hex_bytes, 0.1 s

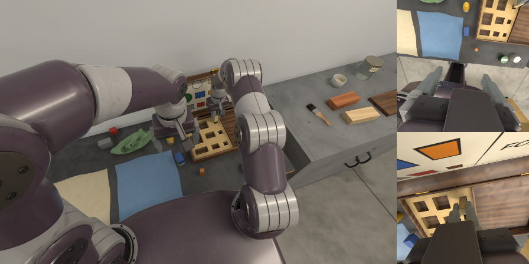R 87 754 582, 0 100 1, 95 0 33, 17. L -61 478 269, 0 100 0, 97 0 25, 94. Base. Head -14 57. Camera 834, 0 84 54, 100 0 0

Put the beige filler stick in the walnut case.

7FE802826800800800DDE800800800800800800000800800800800800
